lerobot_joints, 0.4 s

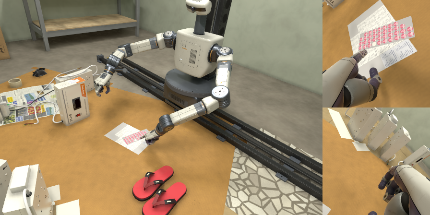R joints 64 45 -64 91 49 -58 32, 683 -217 275, 15 2 -99, 96 23 15, 28, tips 16 17 107, 16 76 108, 7 43 74, -10 40 66, -21 39 60. L joints 68 31 -97 64 103 -47 -51, 597 153 57, -5 17 -98, -26 95 17, 0, tips 33 -78 95, 27 -144 97, 5 -40 64, -10 -38 59, -22 -38 55. Torso joints 17. Base. Camera 1329 776 962, -65 -53 -55, -67 74 7
{"right_j1.pos": 64.5, "right_j2.pos": 44.8, "right_j3.pos": -63.6, "right_j4.pos": 90.7, "right_j5.pos": 48.7, "right_j6.pos": -58.0, "right_j7.pos": 32.4, "right_grip.pos": 29, "right_thumb_x.pos": 15.9, "right_thumb_y.pos": 17.0, "right_thumb_z.pos": 106.5, "right_index_x.pos": 16.0, "right_index_y.pos": 76.3, "right_index_z.pos": 108.0, "right_middle_x.pos": 6.5, "right_middle_y.pos": 43.4, "right_middle_z.pos": 74.2, "right_ring_x.pos": -9.8, "right_ring_y.pos": 39.8, "right_ring_z.pos": 66.2, "right_little_x.pos": -21.3, "right_little_y.pos": 38.7, "right_little_z.pos": 59.7, "left_j1.pos": 68.2, "left_j2.pos": 30.6, "left_j3.pos": -97.0, "left_j4.pos": 63.9, "left_j5.pos": 103.3, "left_j6.pos": -46.5, "left_j7.pos": -51.2, "left_grip.pos": 0, "left_thumb_x.pos": 32.8, "left_thumb_y.pos": -77.7, "left_thumb_z.pos": 94.9, "left_index_x.pos": 26.8, "left_index_y.pos": -143.6, "left_index_z.pos": 97.2, "left_middle_x.pos": 5.1, "left_middle_y.pos": -40.1, "left_middle_z.pos": 64.4, "left_ring_x.pos": -10.0, "left_ring_y.pos": -38.0, "left_ring_z.pos": 58.7, "left_little_x.pos": -22.2, "left_little_y.pos": -37.5, "left_little_z.pos": 54.7, "t1.pos": 16.7, "forward.pos": 0.0, "left.pos": 0.0, "turn_left.pos": 0.0}

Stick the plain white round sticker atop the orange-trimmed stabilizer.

{"right_j1.pos": 60.4, "right_j2.pos": 38.1, "right_j3.pos": -67.0, "right_j4.pos": 92.6, "right_j5.pos": 41.9, "right_j6.pos": -57.7, "right_j7.pos": 37.2, "right_grip.pos": 29, "right_thumb_x.pos": 16.1, "right_thumb_y.pos": 16.8, "right_thumb_z.pos": 106.4, "right_index_x.pos": 15.9, "right_index_y.pos": 76.3, "right_index_z.pos": 107.9, "right_middle_x.pos": 6.5, "right_middle_y.pos": 43.4, "right_middle_z.pos": 74.3, "right_ring_x.pos": -9.8, "right_ring_y.pos": 40.0, "right_ring_z.pos": 65.4, "right_little_x.pos": -20.8, "right_little_y.pos": 38.8, "right_little_z.pos": 59.1, "left_j1.pos": 68.1, "left_j2.pos": 30.4, "left_j3.pos": -97.0, "left_j4.pos": 63.7, "left_j5.pos": 103.1, "left_j6.pos": -46.5, "left_j7.pos": -51.6, "left_grip.pos": 0, "left_thumb_x.pos": 32.7, "left_thumb_y.pos": -78.1, "left_thumb_z.pos": 94.1, "left_index_x.pos": 26.9, "left_index_y.pos": -143.7, "left_index_z.pos": 97.0, "left_middle_x.pos": 5.2, "left_middle_y.pos": -39.3, "left_middle_z.pos": 64.6, "left_ring_x.pos": -10.1, "left_ring_y.pos": -38.0, "left_ring_z.pos": 58.5, "left_little_x.pos": -22.0, "left_little_y.pos": -37.5, "left_little_z.pos": 54.7, "t1.pos": 16.7, "forward.pos": 0.1, "left.pos": 0.0, "turn_left.pos": 0.0}
